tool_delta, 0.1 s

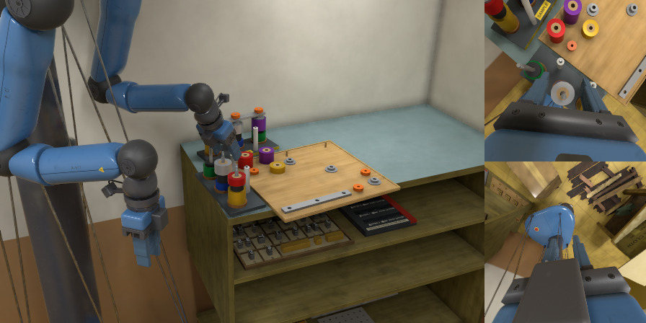R -203 684 915, 0 100 0, -35 0 -94, 30. L -52 682 1394, 28 88 38, 80 0 -60, 61. Base. Camera 808, -1 46 89, 100 1 0

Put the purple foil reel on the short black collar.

R500500500 L544499513502501495500 B500500500
